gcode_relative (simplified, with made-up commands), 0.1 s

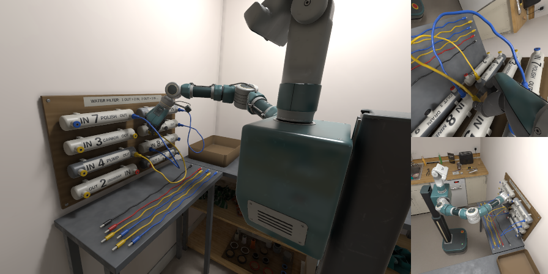R 689 -138 276, 55 -21 -81, -14 93 -34, 1, tips 16 36 125, 16 58 126, 6 45 63, -10 43 56, -22 42 51. Base. Camera -33 411 505, 58 -77 -27, -79 -61 5

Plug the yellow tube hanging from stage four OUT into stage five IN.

G91 G1 X-0.2 Y0.3 Z0.0 A0.0 B0.0 C0.0 S0.3
